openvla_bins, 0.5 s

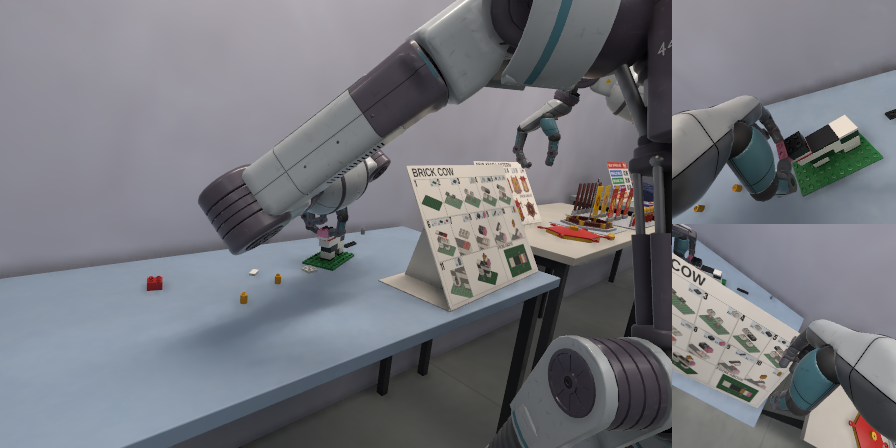R 575 -181 1177, 6 99 8, -65 -2 76, 45, tips 21 26 153, 30 90 155, 5 91 154. L -37 31 1136, -10 96 25, 91 19 -37, 17, tips 24 -32 133, 26 -83 135, 9 -56 79. Base. Camera 394, 9 -97 -24

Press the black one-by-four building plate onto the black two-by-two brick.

128 128 128 128 128 128 96 128 128 128 128 128 128 128 128 128 136 95 133 128 130 128 55 128 132 128 127 123 128 128 129 138 128 128 128
